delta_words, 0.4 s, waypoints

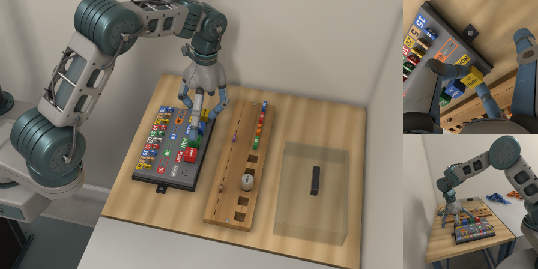R 10 975 935, -3 99 -16, 97 -1 -24, 24, tips 0 -20 156, 97 0 156, 0 24 158, -105 0 153. Base. Camera 1833, 1 75 66, 100 -1 0

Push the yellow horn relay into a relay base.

R up 4 tipaway 0 open 17t500490500i518500490m500507499r486500490 B500500500
